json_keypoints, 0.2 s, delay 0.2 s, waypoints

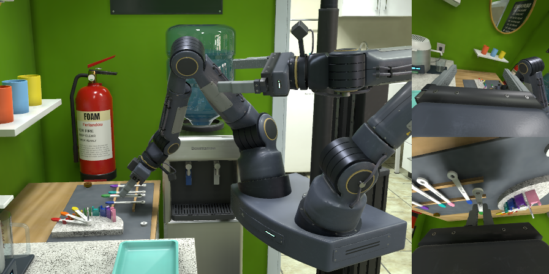R 429 -403 72, 57 -29 -77, 45 89 0, 11. L 356 160 500, 69 -72 -7, -67 -68 29, 110. Base. Camera 835 985 600, -44 -87 -24, -89 45 0
{"right": {"points": [360.1, -368.3, 163.7, 421.9, -416.6, 71.5, 435.7, -389.1, 71.5]}, "left": {"points": [272.9, 246.1, 507.9, 312.1, 115.8, 518.4, 399.8, 204.0, 480.7]}, "base": [0.0, 0.0, 0.000]}

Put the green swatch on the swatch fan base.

{"right": {"points": [391.8, -342.7, 190.2, 441.3, -403.2, 98.5, 455.1, -388.7, 98.6]}, "left": {"points": [273.1, 246.2, 507.8, 312.3, 115.9, 518.3, 400.0, 204.1, 480.7]}, "base": [0.4, -0.7, 0.000]}
